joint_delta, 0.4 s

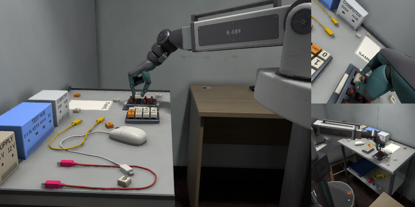R joints 65 81 29 30 -56 -55, 373 -480 60, 0 0 -100, 93 -36 0, 1, tips 15 32 121, 16 63 122, 7 33 70, -8 28 65, -17 31 56. Torso joints 692. Base. Camera 622 562 350, -28 -91 -29, -96 29 2

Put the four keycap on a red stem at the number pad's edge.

R499489502503509492499t500499500i500501500m500500500r500500501l501500501 B500500500
